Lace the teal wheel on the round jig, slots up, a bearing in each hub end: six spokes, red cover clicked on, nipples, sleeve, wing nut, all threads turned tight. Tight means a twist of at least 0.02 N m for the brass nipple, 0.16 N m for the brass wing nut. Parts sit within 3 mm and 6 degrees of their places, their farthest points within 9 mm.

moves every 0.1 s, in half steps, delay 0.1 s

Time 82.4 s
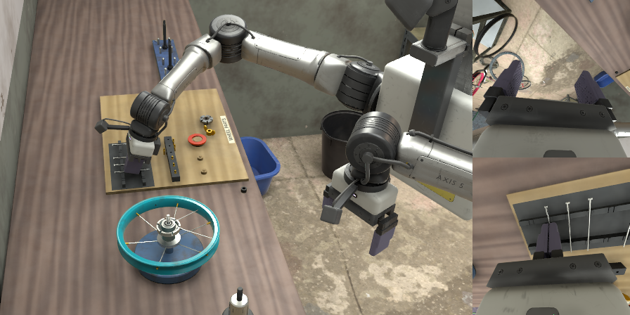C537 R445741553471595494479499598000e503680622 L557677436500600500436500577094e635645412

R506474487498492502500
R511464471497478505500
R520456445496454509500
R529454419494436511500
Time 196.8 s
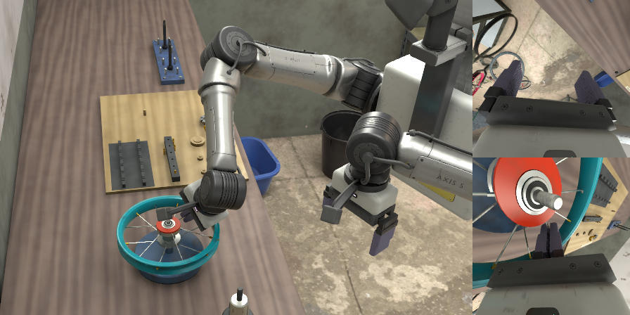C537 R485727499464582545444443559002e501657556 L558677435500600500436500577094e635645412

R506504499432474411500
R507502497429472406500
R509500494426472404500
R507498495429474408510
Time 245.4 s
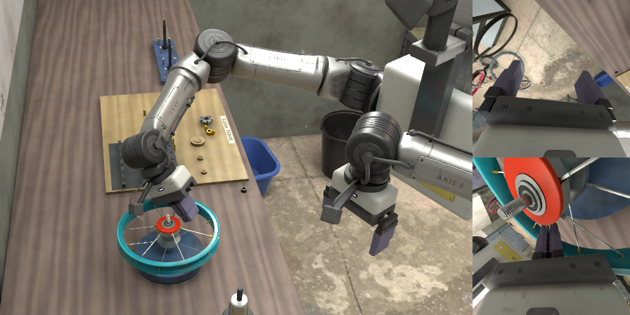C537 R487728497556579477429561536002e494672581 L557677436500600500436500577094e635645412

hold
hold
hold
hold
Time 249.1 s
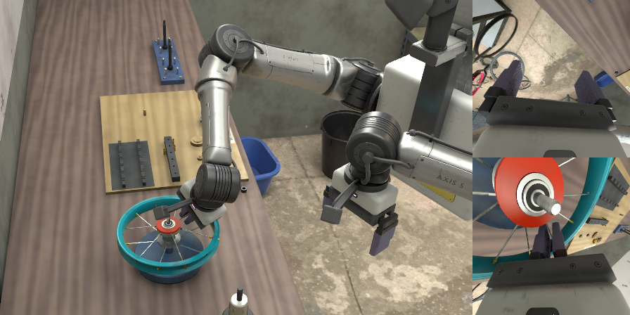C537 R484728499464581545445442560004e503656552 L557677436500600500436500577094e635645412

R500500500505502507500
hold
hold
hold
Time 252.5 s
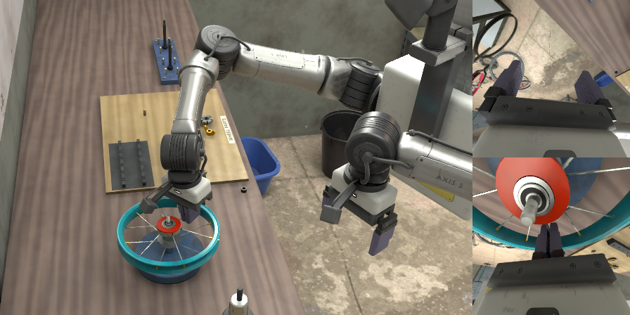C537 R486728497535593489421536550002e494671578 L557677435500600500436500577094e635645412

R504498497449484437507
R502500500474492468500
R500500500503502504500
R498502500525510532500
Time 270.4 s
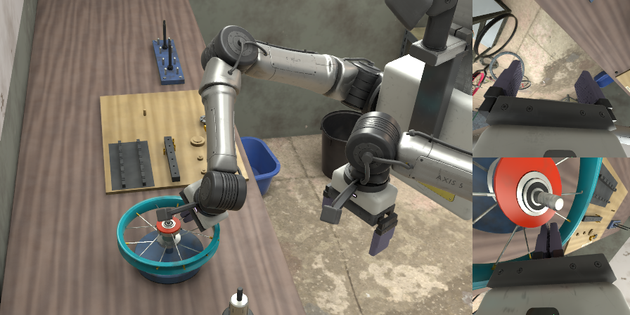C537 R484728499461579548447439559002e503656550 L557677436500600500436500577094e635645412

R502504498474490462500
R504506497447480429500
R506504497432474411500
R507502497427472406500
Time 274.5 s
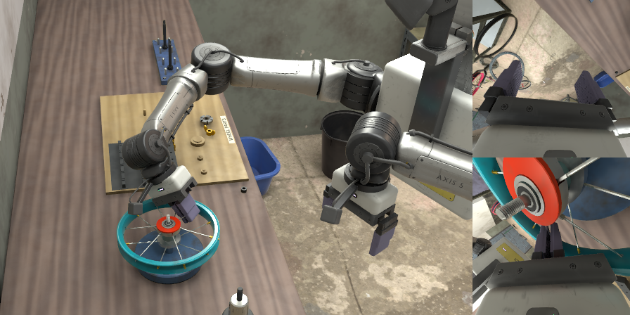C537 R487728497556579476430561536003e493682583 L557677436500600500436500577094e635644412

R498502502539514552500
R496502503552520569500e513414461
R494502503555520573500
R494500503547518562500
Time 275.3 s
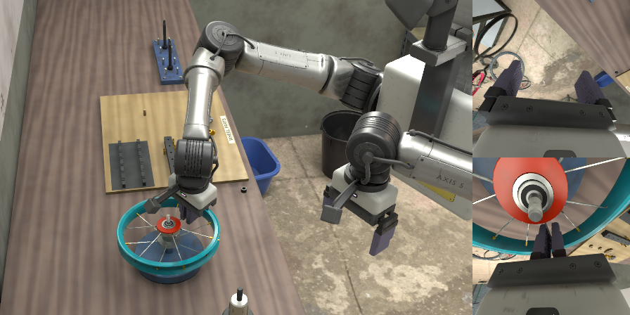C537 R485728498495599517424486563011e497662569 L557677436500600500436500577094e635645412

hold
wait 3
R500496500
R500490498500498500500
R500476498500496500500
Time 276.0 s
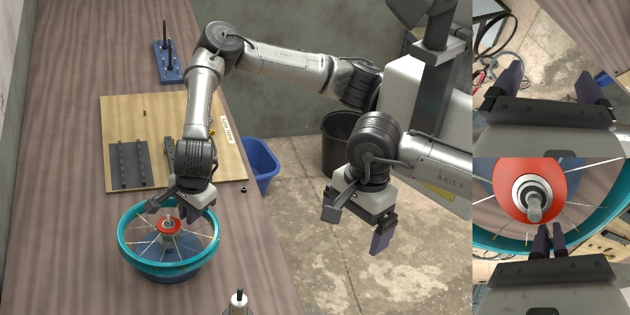C537 R485727498495599516423486563010e497661569 L557677436500600500436500577094e635645412

R497464505502490498500
R488458535505474493500
R479460569508454490500
R474472597510444488500
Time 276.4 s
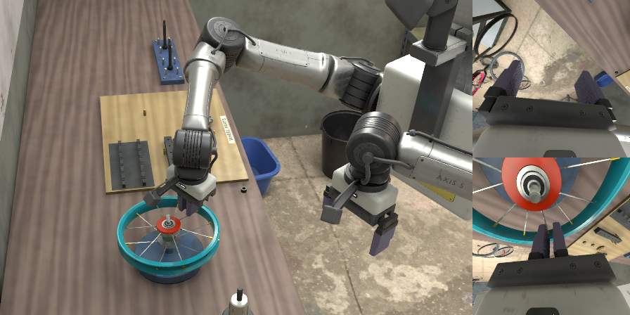C537 R484720502496598518415487552010e497659576 L557677435500600500436500577094e635645412

R472484607512442488500e501500587
R469502614514442489500e503506591
R468512616515444493500
R466520621515446495500
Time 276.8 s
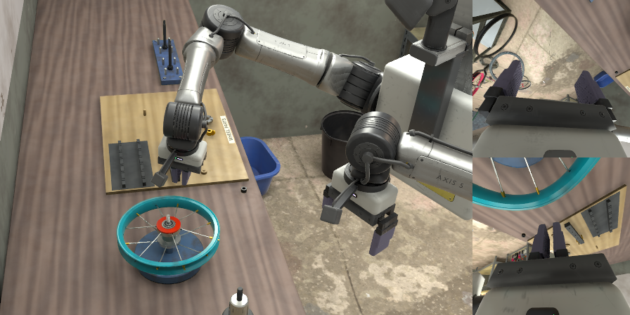C537 R477719528494597525401492507010e497661595 L557677435500600500436500577094e635644412

R466520621515446495500
R466520619515448495500
R466520617516448497500e526528593
R467520612514450499500e529532588
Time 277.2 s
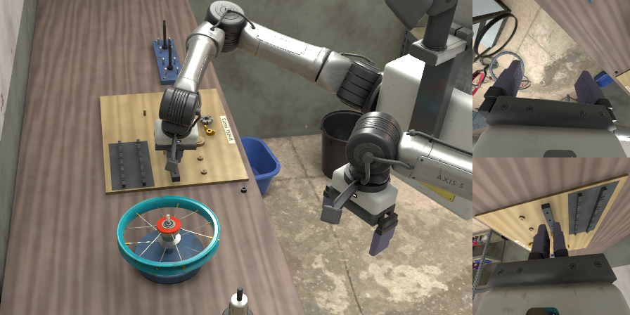C537 R470722550487594531404496474010e501667615 L557677436500600500436500577094e635645412

R469518604515452501500e531544586
R473516591513460502500e531548575
R478514574509468502500
R482510554506476501500
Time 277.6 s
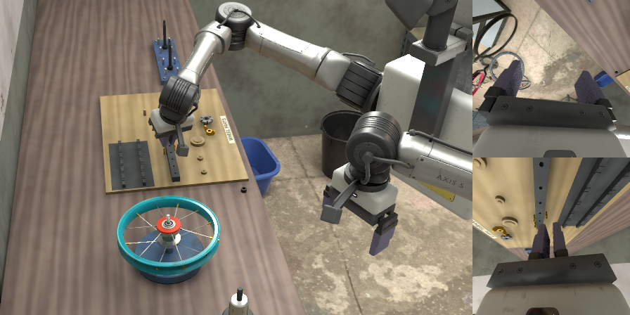C537 R464726572475591533418499443010e508676631 L558677436500600500436500577094e635645412

R487506537506482501500
R492502520504490501500
R498500509
hold
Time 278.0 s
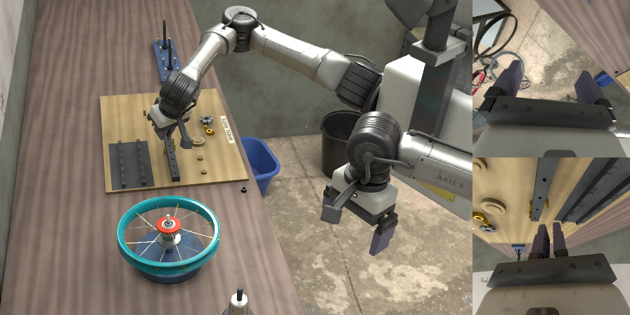C537 R462727577472590534423500436010e510679635 L557677436500600500436500577094e635645412

hold
R500500500
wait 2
R498504502502502502500
R498510502505506505500
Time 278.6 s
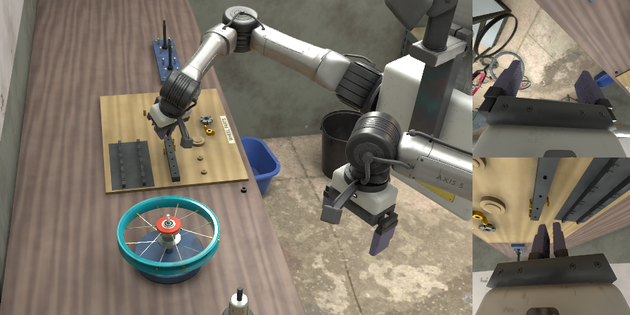C537 R462727577472590534423500436010e510679635 L557677436500600500436500577094e635645412

R497524507512514510500
R496538511519520515500
R496542509517518513500e483508477
R497536505510512508500e489512486
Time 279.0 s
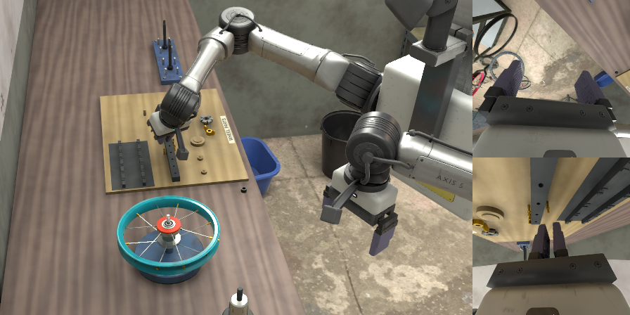C537 R461734579469583547416500445010e508679631 L557677436500600500436500577094e635645412

R498524502505506503500
R500512502
R500504500
hold
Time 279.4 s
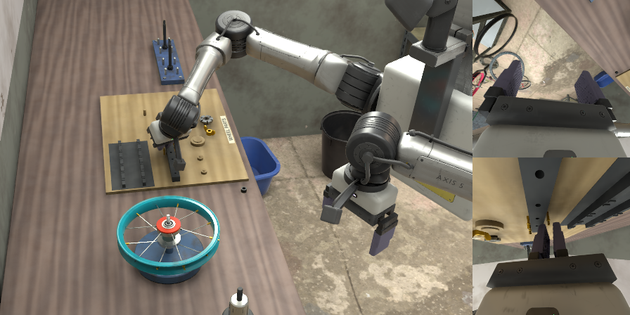C537 R461737579469581549415500448010e507680630 L557677436500600500436500577094e635645412

hold
R500500500500500500490
hold
hold
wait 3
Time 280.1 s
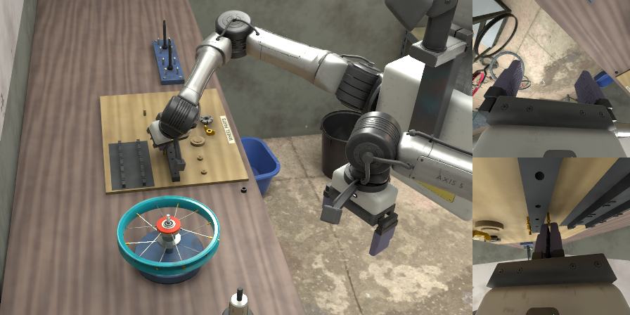C537 R461737579469581549415500448003e507680629 L557677436500600500436500577094e635645412

hold
hold
R500494500
R500486500
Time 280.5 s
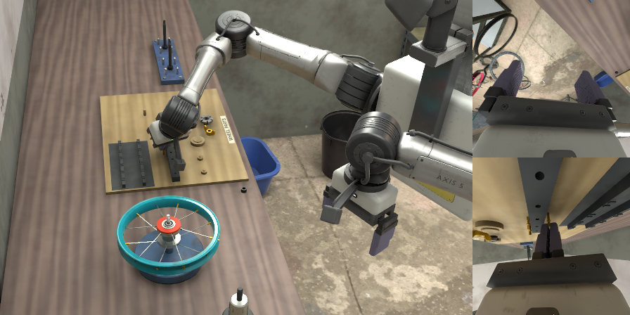C537 R461737579469581549415500448002e507680630 L557677436500600500436500577094e635645412

R501474496498500498500
R500468488491500494500
R501472463470502483500
R500482439452504471500
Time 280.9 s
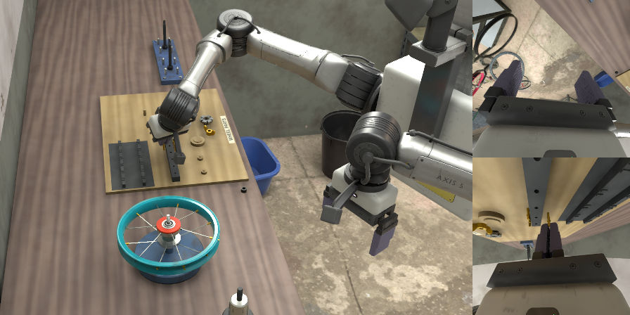C537 R461731576474587542415500448002e507679630 L558677436500600500436500577094e635645412

R501488420438506463500
R501492412434506462500
R503498410432506462500
R502504408432506462500e491502485
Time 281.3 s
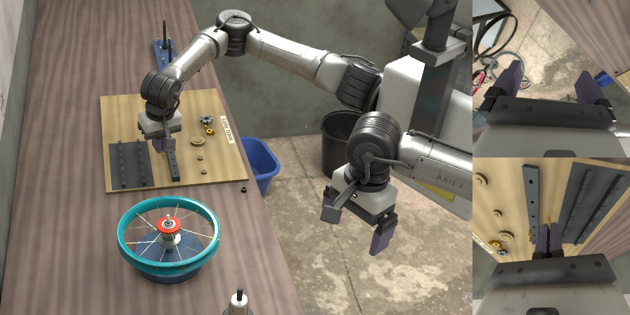C537 R462730559500600499412500452002e506679628 L557677436500600500436500577094e635645412

R502508404430508463500
R499510400430508465500
R499512400430506465500
R499510400430506467500
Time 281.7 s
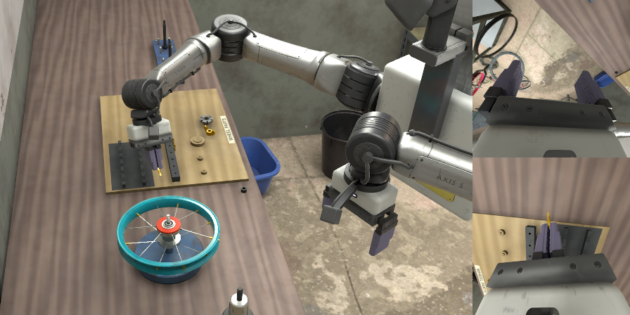C537 R462731539524584452410500456002e503682623 L557677436500600500436500577094e635645412

R498508405431508469500
R497508411433508470500
R500506427444506476500
R501506443460504483500
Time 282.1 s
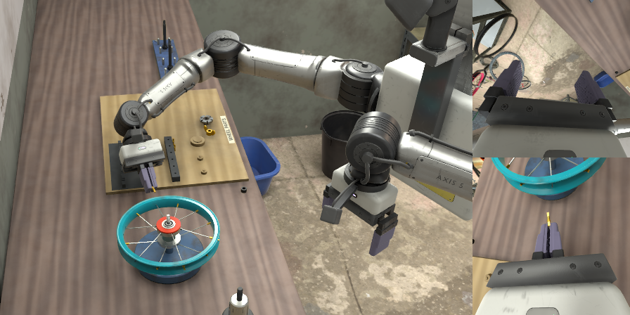C537 R461732521535548420408500460002e499692616 L557677436500600500436500577094e635645412

R503504463478502490500
R504504477e498506488
R504502489e497494493
R505502493500500500500
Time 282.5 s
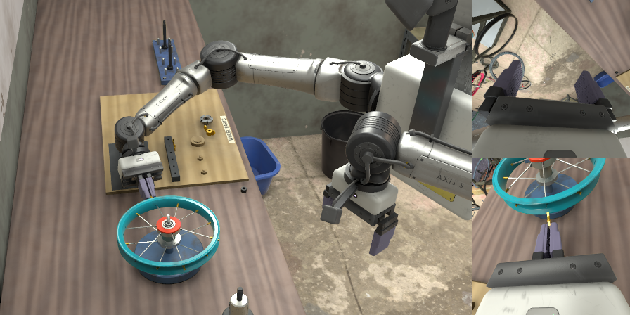C537 R462733515536538415408500461002e498694613 L557677436500600500436500577094e635644412

hold
hold
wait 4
R502502498
R503502495
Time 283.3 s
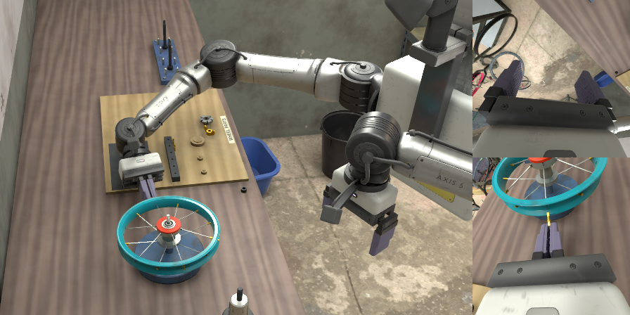C537 R462733514536538415408500461002e498694612 L557677436500600500436500577094e635645412

R505502493
R505500493
R503500495
R503500495
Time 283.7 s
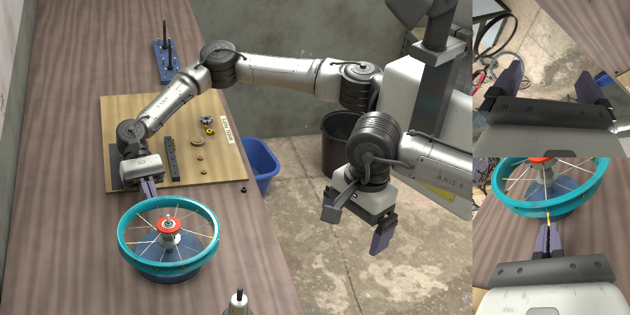C537 R463733513536538415408500461002e498694612 L557677436500600500436500577094e635645412

R503500495
R501500496
R499498496
hold
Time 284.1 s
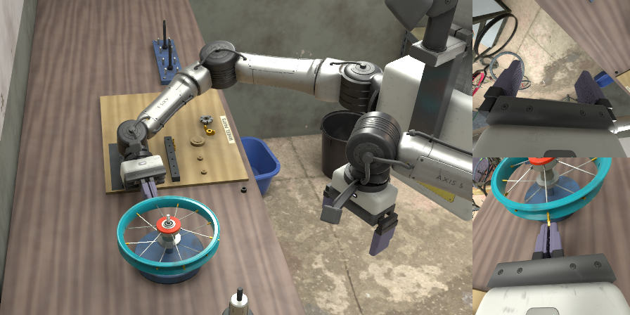C537 R463733512536538415408500461002e498694612 L557677436500600500436500577094e635645412

R498496498
R498496498
hold
hold
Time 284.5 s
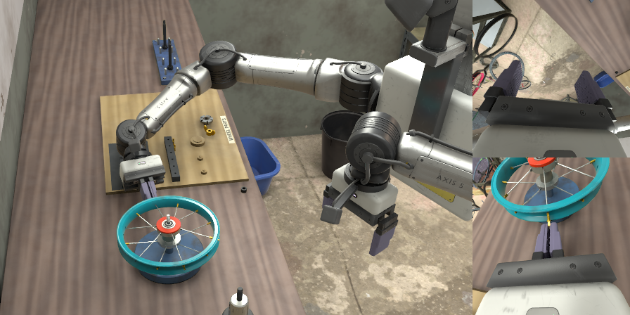C537 R463732512536538415408500461002e498694611 L557677436500600500436500577094e635645412

hold
R500498498
R501498496
R503498493
R503498493
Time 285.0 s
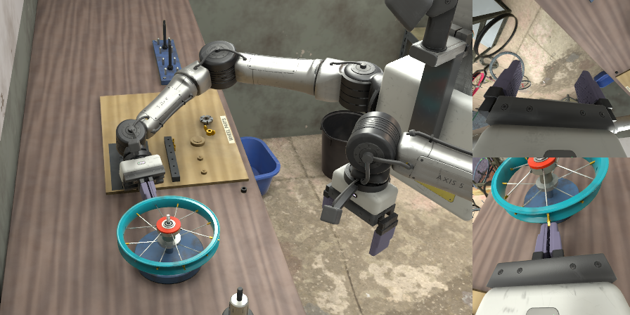C537 R463732511536538415408500461002e498694611 L557677436500600500436500577094e635645412

hold
hold
hold
R499500496495504515500
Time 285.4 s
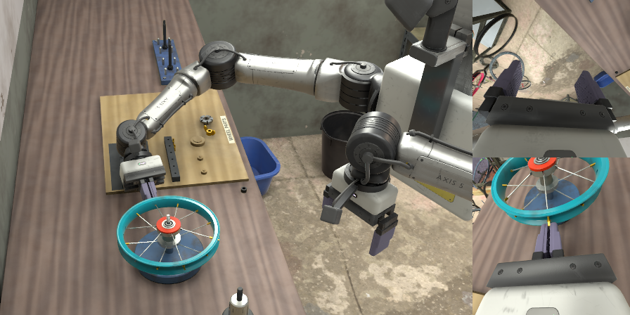C537 R463732511536538415408500461002e497694611 L557677436500600500436500577094e635645412

R499498494489508529500
R500498492486510533500
R500498492486508531500
R500498492492504520500
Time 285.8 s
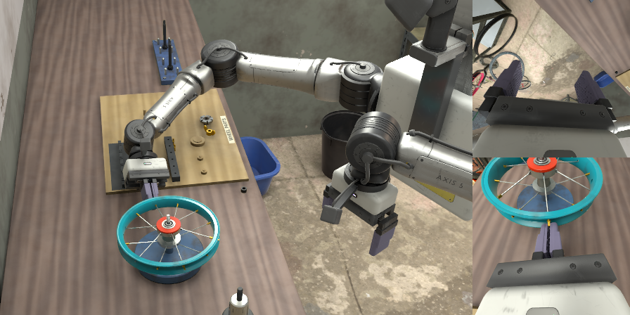C537 R463731509523537410408477468002e499695615 L557677436500600500436500577094e635645412

R501498494498500502500
R505500495508496478500
R507500497516490456500
R509500496523486442500
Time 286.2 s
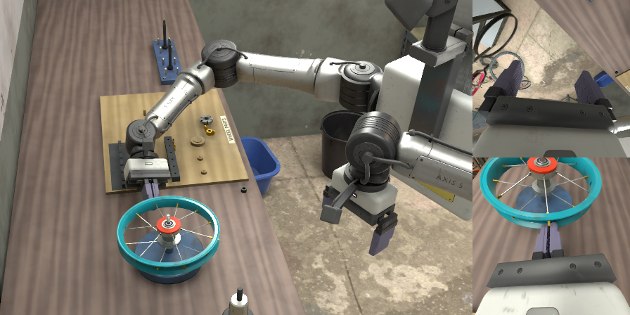C537 R464731509529538412407489464002e498695613 L557677436500600500436500577094e635645412

R509500496525484440500e481486443
R509498496521486451500e487490454
R507498497514490467500
R504500499507496482500
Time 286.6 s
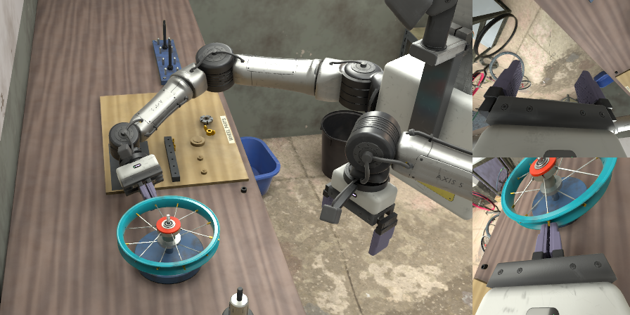C537 R465731510550536422414526457002e495693604 L557677436500600500436500577094e635645412

R500502502502498491500
R499502504
R497502507
hold
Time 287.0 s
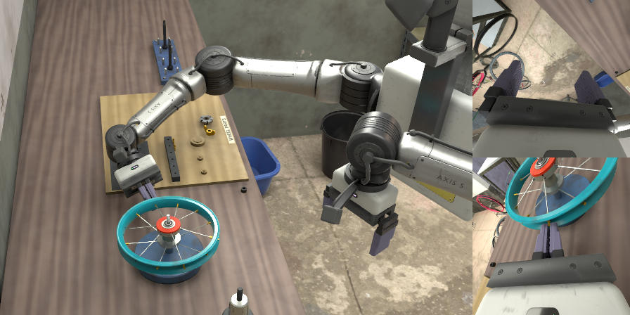C537 R465731510551536422415528457002e495694603 L558677435500600500436500577094e635645412

hold
hold
hold
R498500502
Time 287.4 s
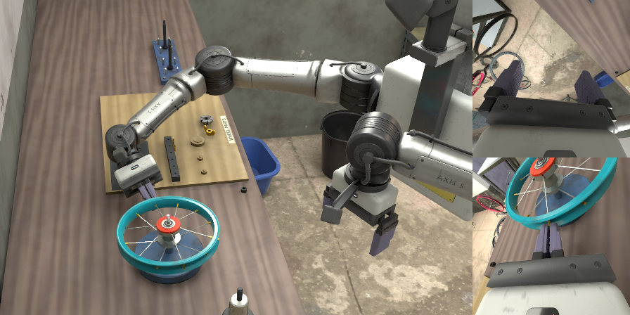C537 R465731510551536422415528457002e495694603 L558677435500600500436500577094e635645412

R500500500502500500510
R500500500502500500509
hold
hold
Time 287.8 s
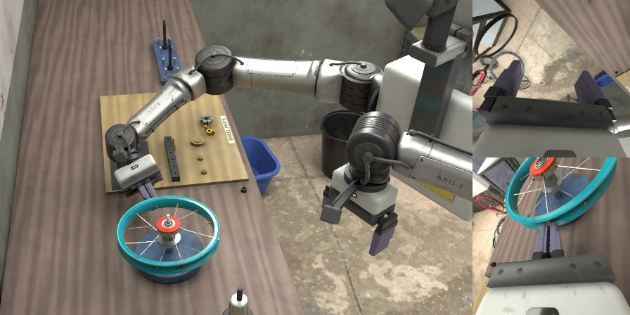C537 R465731510551536422415529457006e495694603 L557677436500600500436500577094e635645412

hold
hold
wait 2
R499498504
R498494509
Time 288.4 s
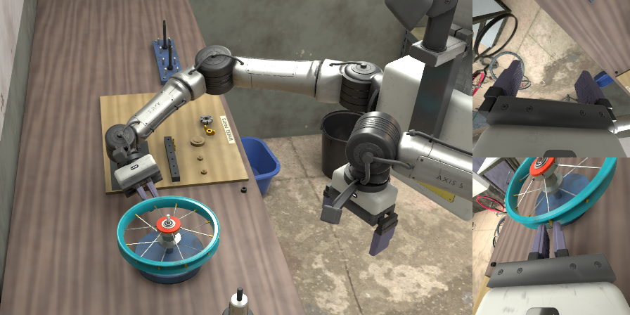C537 R465731510551536422415529457011e495694603 L557677436500600500436500577094e635645412

R494472513506500501500
R494448513515498501500
R497430505525496505500
R503434493536496507500
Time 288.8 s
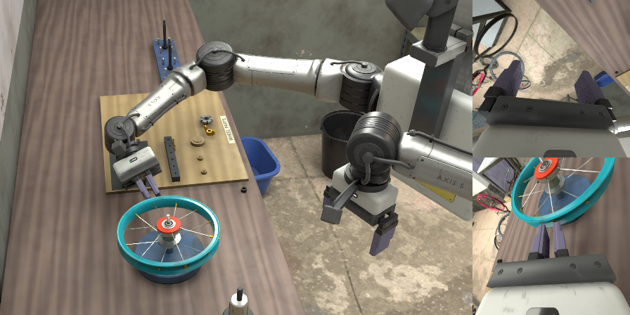C537 R464724513552542425415531458011e495688604 L558677436500600500436500577094e635645412

R508454480547492511500
R512482475556490518500e492434438
R512502469560488525500e496432425
R510514469561484531500e500438414
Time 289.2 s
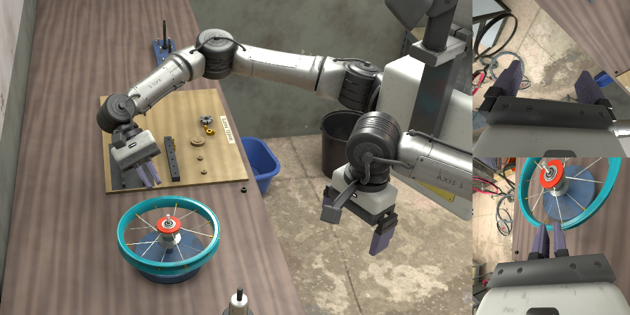C537 R465717509550570448413536465011e494675593 L557677436500600500436500577094e635645412

R510518469560480535500e504444405
R508516470559478540500
R506514470553476545500
R504514471550474545500
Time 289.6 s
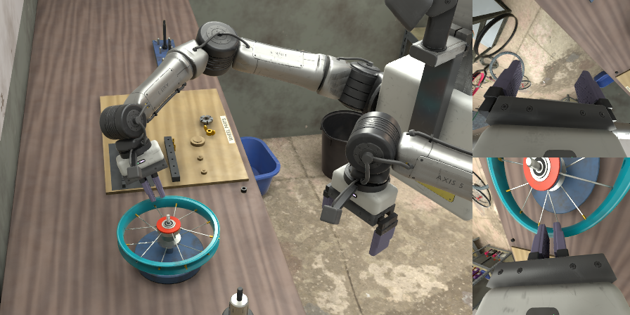C537 R467720502532594489410527466011e496664574 L557677436500600500436500577094e635645412

R504516481536478536500
R504524491523486522500e504502469
R501528504510494510500e497514494
R500530508503498504500e495516505
